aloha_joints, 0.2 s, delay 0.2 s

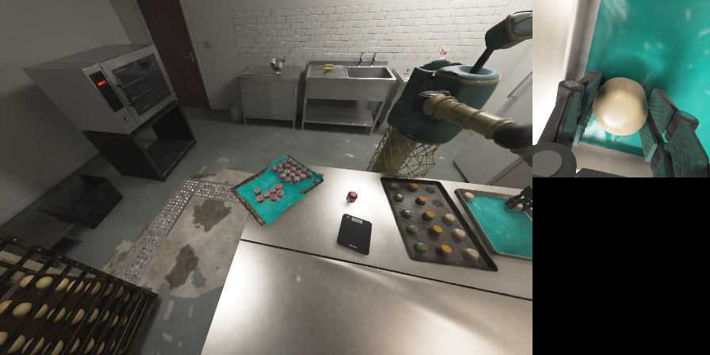R joints 101 10 56 95 100 57 -80, 695 113 831, 0 0 -100, -36 -93 0, 53. Torso joints 690. Base. Camera 1096 -1448 1826, -68 6 -73, 14 99 -5
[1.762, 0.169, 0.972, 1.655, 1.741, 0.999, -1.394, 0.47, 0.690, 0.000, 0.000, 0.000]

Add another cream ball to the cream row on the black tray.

[1.838, 0.243, 0.996, 1.741, 1.774, 1.038, -1.406, 0.44, 0.690, 0.000, 0.000, 0.000]
